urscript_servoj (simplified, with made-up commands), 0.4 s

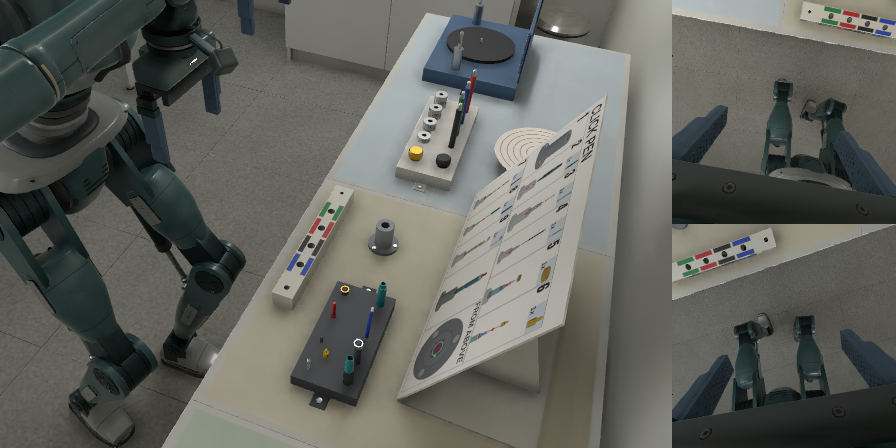R joints 106 36 -83 121 -71 97 -93, 339 -99 298, 0 0 -100, 0 -100 0, 110. L joints 116 53 -84 128 -61 100 -101, 306 178 337, 0 0 -100, 0 -100 0, 110. Torso joints 414. Base. Camera 788 -644 803, -27 65 -70, 91 42 4
right: servoj([1.8438, 0.6298, -1.4480, 2.1073, -1.2338, 1.6936, -1.6277])
right: rq_move(0)
left: servoj([2.0317, 0.9176, -1.4723, 2.2369, -1.0573, 1.7486, -1.7583])
left: rq_move(0)
set_torso([0.414])
set_base([0.000, 0.000, 0.0000])

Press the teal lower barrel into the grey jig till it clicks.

right: servoj([1.8458, 0.6342, -1.4455, 2.1156, -1.2314, 1.6933, -1.6235])
left: servoj([2.0356, 0.9151, -1.4699, 2.2415, -1.0525, 1.7483, -1.7510])
set_base([0.045, 0.007, 0.0755])
